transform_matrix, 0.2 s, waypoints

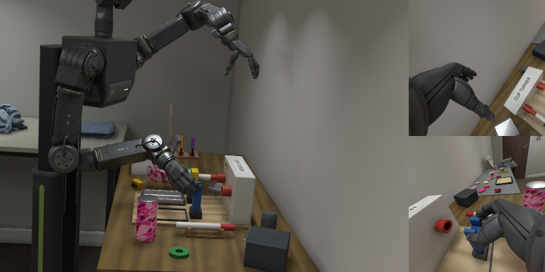R 476 -150 120, 77 25 -58, 31 -95 1, 34, tips 12 16 104, 17 62 105, 4 63 106, -11 60 102, -23 57 92. L 549 53 475, 0 0 -100, -100 0 0, 81, tips 13 10 103, 18 -89 104, 3 -90 105, -11 -90 102, -24 -88 86. Base. Camera 844 -1643 624, -23 95 -22, 96 25 9
right matrix: 0.549 0.314 0.774 0.476 0.191 -0.949 0.250 -0.150 0.813 0.011 -0.582 0.120; gripper: 0.034; thumb: 0.012 0.016 0.104; index: 0.017 0.062 0.105; middle: 0.004 0.063 0.106; ring: -0.011 0.060 0.102; little: -0.023 0.057 0.092
left matrix: 0.001 -1.000 -0.003 0.549 -1.000 -0.001 0.001 0.053 -0.001 0.003 -1.000 0.475; gripper: 0.081; thumb: 0.013 0.010 0.103; index: 0.018 -0.089 0.104; middle: 0.003 -0.090 0.105; ring: -0.011 -0.090 0.102; little: -0.024 -0.088 0.086
base: 0.000 0.000 0.000

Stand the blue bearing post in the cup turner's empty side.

right matrix: 0.539 0.324 0.777 0.476 0.205 -0.946 0.252 -0.150 0.817 0.024 -0.576 0.114; gripper: 0.020; thumb: 0.016 0.052 0.090; index: 0.017 0.040 0.099; middle: 0.004 0.048 0.100; ring: -0.010 0.058 0.102
left matrix: 0.001 -1.000 -0.001 0.549 -1.000 -0.001 0.002 0.053 -0.002 0.001 -1.000 0.475
base: 0.000 0.000 -0.001
